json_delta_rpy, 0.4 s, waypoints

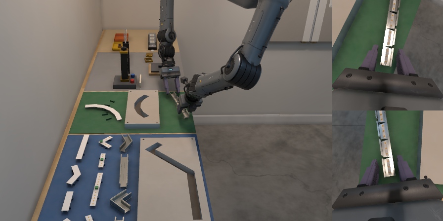R 193 -303 34, 3 62 -79, 100 -5 0, 46. L 204 -106 34, -3 -61 -79, -100 5 0, 46. Base. Camera 771 1261 845, -29 -83 -48, -95 32 2

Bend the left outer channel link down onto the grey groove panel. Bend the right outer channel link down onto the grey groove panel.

{"right": {"position": {"x": 0.0, "y": 0.0, "z": -0.5}, "grip": 0.07}, "left": {"position": {"x": 0.1, "y": -0.2, "z": 0.1}, "grip": 0.06}, "base": {"forward": 0.0, "left": 0.1, "turn_left": 0.0}}
